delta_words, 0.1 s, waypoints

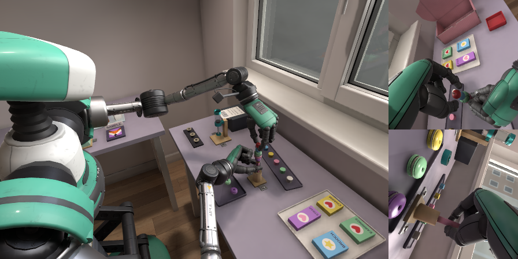R 160 524 501, 94 34 4, -4 -1 100, 0, tips 16 35 124, 16 55 125, 6 45 63, -10 43 56, -22 42 51. L 158 429 502, 0 100 0, -63 0 78, 6, tips 6 -31 124, 27 -61 126, 6 -45 74, -10 -39 67, -22 -39 60. Base. Camera 603, -6 57 82, 99 11 0

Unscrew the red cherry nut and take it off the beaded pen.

R left 1 tipaway 0 open 1t503517494i502487495m500500500r500500500l501499501 L near 1 tipaway 0 close 6t503487499i498514497m500501499r500500499l500500500 B500500500
